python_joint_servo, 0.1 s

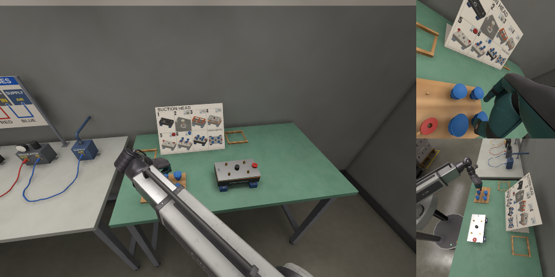R joints -44 95 108 -39 -95 75, 552 330 978, -7 -12 -99, 80 -60 2, 19, tips 15 21 122, 15 74 123, 6 36 87, -9 32 78, -18 32 70. Torso joints 622. Base. Camera 39 164 1612, 77 -7 -63, -9 -100 0
arm.servo_j([-0.770, 1.666, 0.108, -0.675, -1.659, 1.303])
arm.gripper.move(0.019)
arm.move_thumb(0.015, 0.021, 0.122)
arm.move_index(0.015, 0.074, 0.123)
arm.move_middle(0.006, 0.036, 0.087)
arm.move_ring(-0.009, 0.032, 0.078)
arm.move_little(-0.018, 0.032, 0.070)
torso.move(0.622)
base.move(0.000, 0.000, 0.000)

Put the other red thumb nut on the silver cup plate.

arm.servo_j([-0.810, 1.644, 0.117, -0.660, -1.597, 1.260])
arm.move_middle(0.006, 0.037, 0.087)
arm.move_ring(-0.009, 0.031, 0.078)
